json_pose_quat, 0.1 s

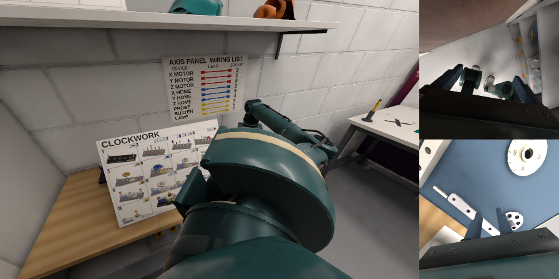R 60 -712 862, 0 0 -100, -98 -17 0, 31. L 292 112 665, 10 -5 -99, 13 -99 7, 110. Base. Head -72 34. Camera 57 -84 1311, 25 -78 -57, -95 -31 0
{"right": {"position": [0.060, -0.712, 0.862], "rotation": [0.001, 0.766, -0.643, -0.002], "gripper": 0.031}, "left": {"position": [0.292, 0.112, 0.665], "rotation": [0.031, 0.996, 0.068, 0.049], "gripper": 0.110}, "base": [0.000, 0.000, 0.000], "head": [-1.260, 0.602]}

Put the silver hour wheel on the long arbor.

{"right": {"position": [0.060, -0.711, 0.863], "rotation": [0.000, 0.766, -0.643, -0.002]}, "left": {"rotation": [0.031, 0.996, 0.068, 0.050]}, "base": [-0.028, 0.028, 0.001], "head": [-1.258, 0.601]}
